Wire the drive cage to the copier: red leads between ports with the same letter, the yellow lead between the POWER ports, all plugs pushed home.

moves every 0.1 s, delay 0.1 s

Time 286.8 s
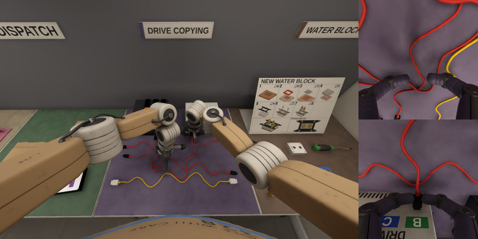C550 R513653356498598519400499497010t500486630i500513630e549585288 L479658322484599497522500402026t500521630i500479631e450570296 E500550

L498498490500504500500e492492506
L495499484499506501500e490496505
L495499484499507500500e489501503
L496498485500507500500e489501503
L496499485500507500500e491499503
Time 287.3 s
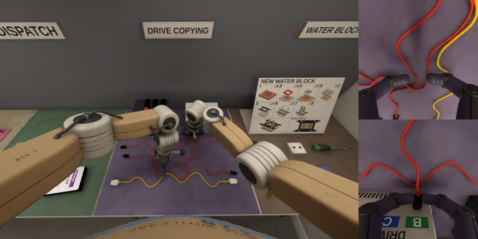C550 R513654356498598519400499497010t500486630i500513630e549585288 L477658316484599498513500401026t500521630i500479631e446568298 E500550

L496499486499506500500
L497498489499505500500
hold
L499499497
hold
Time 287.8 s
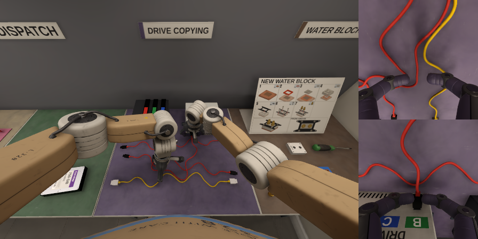C549 R513653356498598519400499497010t500486630i500513630e549585288 L476658311484599499504500400026t500521630i500479631e442569299 E500550

hold
L500498502500495500500e502495502
L499498504500489500500e503492503
L497498507500484500500e503494502
L496499509500481500500e502500499
L497500511500479500500e503505497
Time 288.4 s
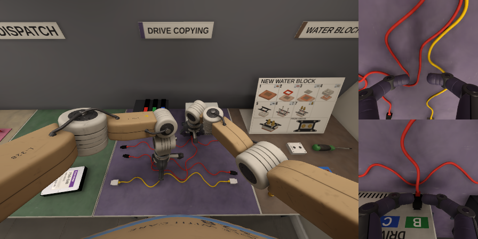C549 R513654356498598519400499497010t500486630i500513630e549585288 L475658313484599497518500402026t500521630i500479631e443567300 E500550

L498500509500484500500e503505497
L499500503500492500500
L499499500
hold
hold
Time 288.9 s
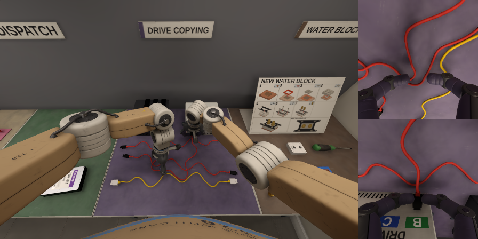C550 R513653356498598519400499497010t500486630i500513630e549585288 L474658317485599493539499408026t500521630i500479631e444568299 E500550

L500495501501504500500
L499491503500509500500
L498490506500514500500e500488505
L497491509500518500500e501484506
L496491512500522500500e501485506
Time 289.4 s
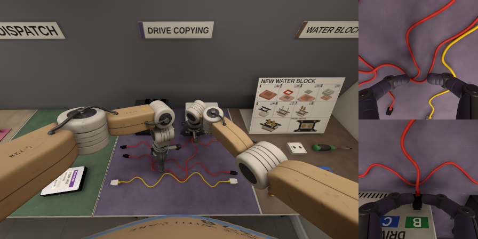C550 R513653356498598519400499497010t500486630i500513630e550585288 L474656319485599496525500403026t500521630i500479631e443566300 E500550

L496491515500524500500e500485505
L495492516500526500500e499484505
L494493517500528500500e499485505
L493495517500529500500
L494495517500530499500
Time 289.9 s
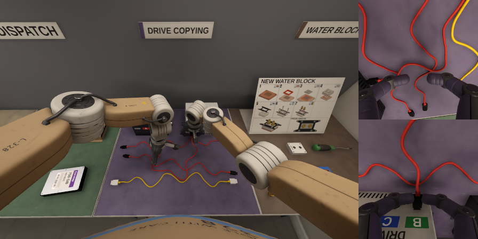C550 R513653356498598519400499497010t500486630i500513630e549585288 L471652328484599503479500402026t500521630i500479631e443558303 E500550

L494496518500531499500
L493498518500532500500
L493499518501532500500
L494499517501531499500
L493500517500531499500
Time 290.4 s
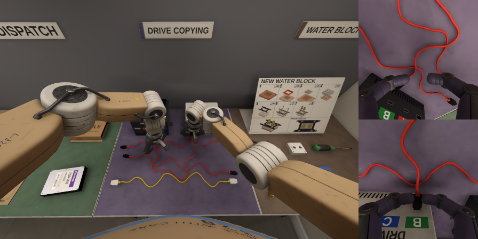C550 R513653356498598519400499497010t500486630i500513630e549585288 L468652338489599511430500429026t500521630i500479631e439554305 E500550

L493501517500530500500
L492503518500529500500
L493503517501528500500
L494504516501526500500
L494504514500524500500
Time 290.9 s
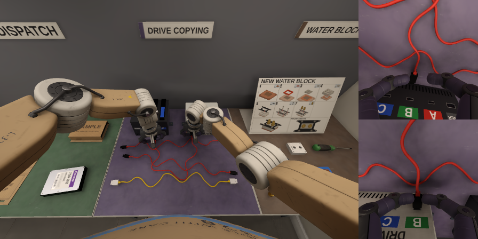C550 R513653356498598519400499497010t500486630i500513630e550585288 L465653347496599515403500474026t500521630i500479631e436552306 E500550

L495505510500521500500
L496505508500517499500
L497505506500511499500
L498505503501505500500
L499503500
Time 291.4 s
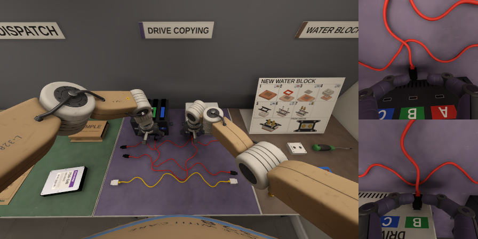C550 R513653356498598519400499497010t500486630i500513630e550585288 L463657353501599515400501504026t500521630i500479631e437554305 E500550

L499501499
L500499499500500500500
hold
hold
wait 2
L503501499500499500500
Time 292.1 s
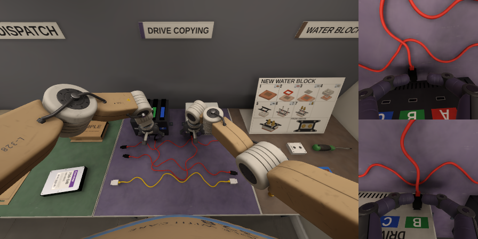C550 R513653356498598519400499497010t500486630i500513630e550585288 L462658353501599516400501504026t500521630i500479631e437555305 E500550

L506504499500497500500e513513494
L507505499500496500500e516516493
L506505499500496500500
L504506499
L502507498
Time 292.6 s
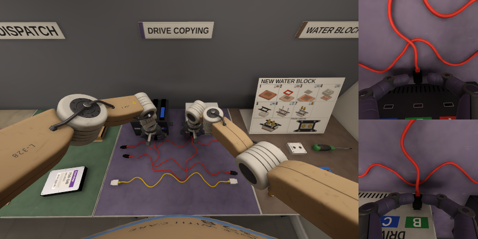C550 R513653356498598519400499497010t500486630i500513630e550585288 L465661354500599515400501499026t500521630i500479631e442560302 E500550

L500507498
L500506498
hold
hold
hold
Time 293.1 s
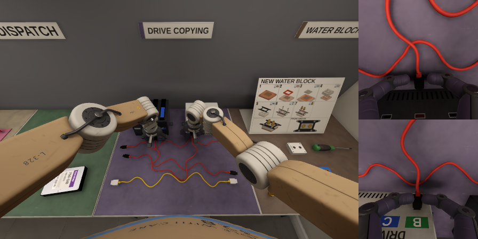C549 R513653356498598519400499497010t500486630i500513630e549585288 L465664354500599515400501499026t500521630i500479630e447564300 E500550

Lt500496501i500504501
hold
Li500505500
Lt500497500i500505500
Li500505500
Lt500497500i500505500
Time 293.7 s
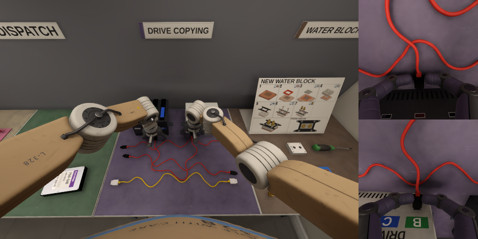C549 R513653356498598519400499497010t500486630i500513630e549585288 L465664354500599515400501499018t500518630i500484630e447564300 E500550

Lt500497500i500504500
Lt500497498i500506497
Lt500488492i500520486
Lt500480485i500531474
L499499497t500478483i500533470
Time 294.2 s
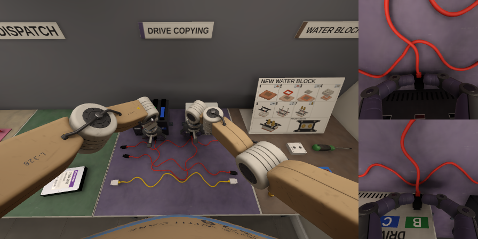C550 R513653356498598519400499497010t500486630i500513630e549585288 L465664354500599515400501499011t500515628i500487629e447564300 E500550

L499497495t500479485i500532474
L499494492t500477483i500535470
L499490492t500478484i500533471
L500487493t500481486i500530475
L501486493t500484489i500526480
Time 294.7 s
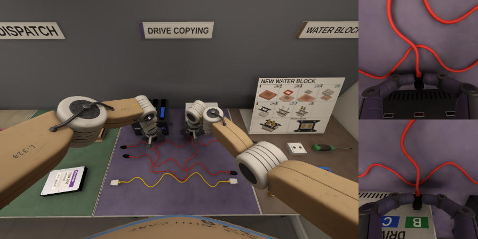C550 R513653356498598519400499497010t500486630i500513630e550585288 L465662351500599516400501499010t500514629i500488630e442561302 E500550

L501485494t500487492i500522485
L500485496t500489494i500519488
L500485498
L499488499500499500500
L500491499
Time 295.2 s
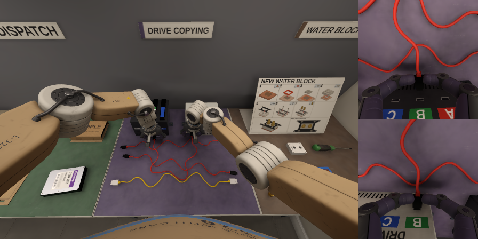C550 R513653356498598519400499497010t500486630i500513630e550585288 L466655350500599516400501499010t500515629i500488630e436555305 E500550

hold
L500497499
hold
L500498499
L500498500
L500499502502500499500
L500499505504500498500
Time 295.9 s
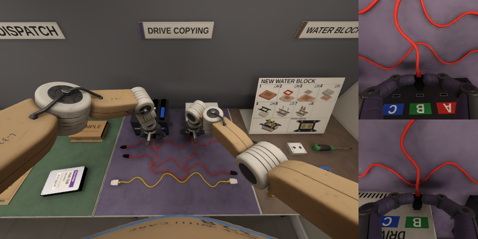C550 R513653356498598519400499497010t500486630i500513630e550585288 L466654350500599516400501498011t500515629i500488630e435554305 E500550

L499499506504500498500
L500499504
L500499503
L501498503
L500498502
